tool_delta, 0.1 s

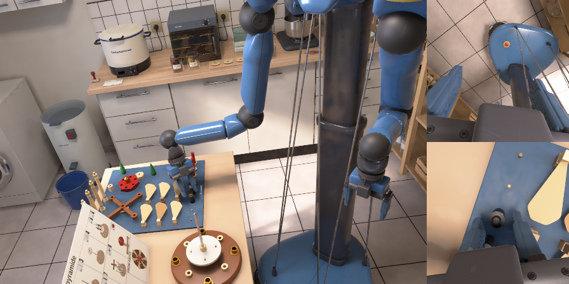R -230 949 1038, 19 93 -32, -86 0 -50, 40. L 339 818 746, 0 100 0, -76 0 65, 94. Base. Camera 1008, -8 57 82, 99 14 0

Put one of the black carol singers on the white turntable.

R500500520500500500500 B500500500
